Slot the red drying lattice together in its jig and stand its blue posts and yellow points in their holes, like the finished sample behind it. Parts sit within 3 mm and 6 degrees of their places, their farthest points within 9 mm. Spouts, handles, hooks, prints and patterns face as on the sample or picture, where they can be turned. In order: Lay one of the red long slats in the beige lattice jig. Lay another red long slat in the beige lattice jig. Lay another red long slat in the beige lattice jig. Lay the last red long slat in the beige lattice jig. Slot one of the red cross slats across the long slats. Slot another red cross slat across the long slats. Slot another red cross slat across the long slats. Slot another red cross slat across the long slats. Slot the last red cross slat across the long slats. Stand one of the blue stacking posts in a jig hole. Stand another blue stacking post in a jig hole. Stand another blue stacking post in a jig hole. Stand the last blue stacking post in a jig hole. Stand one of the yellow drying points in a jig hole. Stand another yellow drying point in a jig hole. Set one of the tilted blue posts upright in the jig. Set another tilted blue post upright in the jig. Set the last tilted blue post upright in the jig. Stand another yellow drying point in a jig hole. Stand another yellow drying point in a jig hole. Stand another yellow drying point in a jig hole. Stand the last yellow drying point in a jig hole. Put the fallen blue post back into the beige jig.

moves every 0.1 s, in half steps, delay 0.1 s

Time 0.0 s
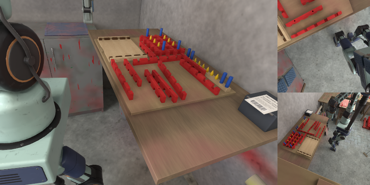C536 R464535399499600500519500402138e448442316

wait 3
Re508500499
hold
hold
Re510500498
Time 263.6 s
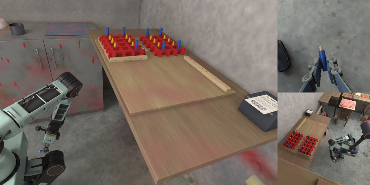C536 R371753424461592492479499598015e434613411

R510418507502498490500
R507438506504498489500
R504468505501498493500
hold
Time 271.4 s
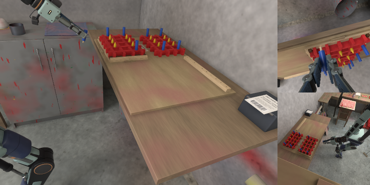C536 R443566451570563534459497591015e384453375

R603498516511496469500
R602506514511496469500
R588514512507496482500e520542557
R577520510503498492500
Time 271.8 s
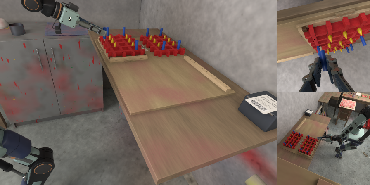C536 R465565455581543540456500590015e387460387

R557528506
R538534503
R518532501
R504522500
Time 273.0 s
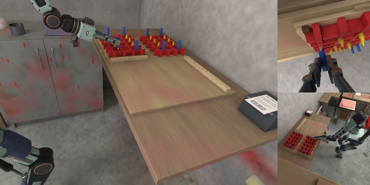C536 R479576457582540541455500589015e393470399

R500510500
R500508500
R500508500
R500510500
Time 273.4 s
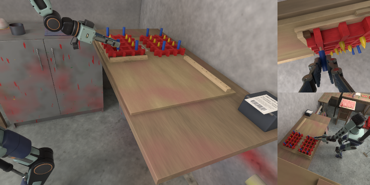C536 R479578457582540541455500589015e393472400

R500512500
R500512500
R500510500
R500506500
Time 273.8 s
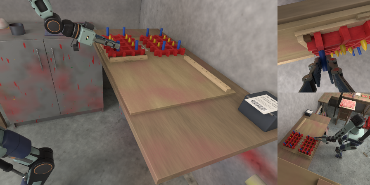C536 R479580457582540541455500589015e394474402

hold
hold
R500504500498500501513
hold
hold
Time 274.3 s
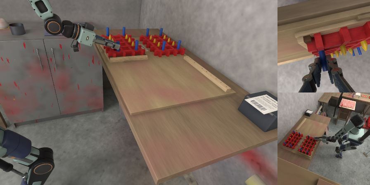C536 R479581457582540541455500589016e394474402

hold
R494494496
R483484492
R472468486
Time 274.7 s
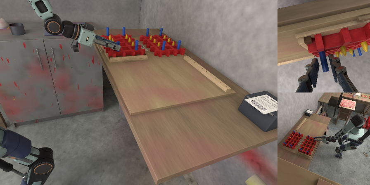C536 R478581457582540541455501589028e394474402

R463454481
R463440481500500500532
R467428484e473446438
R475430487
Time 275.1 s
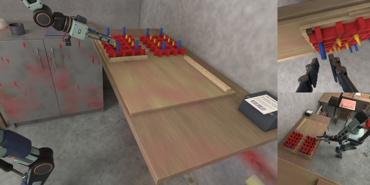C536 R471571453582540541455501589029e390465393

R481446491
R491466495
hold
hold
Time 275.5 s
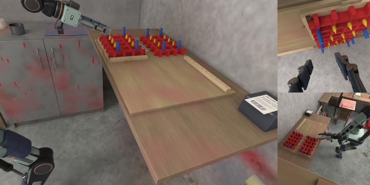C536 R467559451582540541455501589060e387457382

hold
R500500500
hold
hold
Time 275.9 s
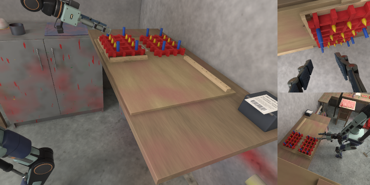C536 R467559451582540541455501589060e387456382

hold
hold
hold
hold
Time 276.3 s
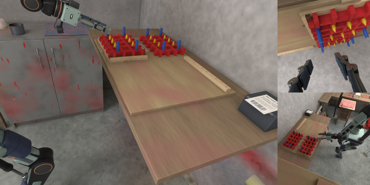C536 R467559451582540541455501589060e387456382

hold
hold
hold
hold
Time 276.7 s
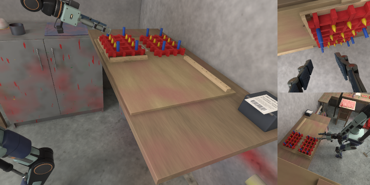C536 R467559451582540541455501589060e387456382

done
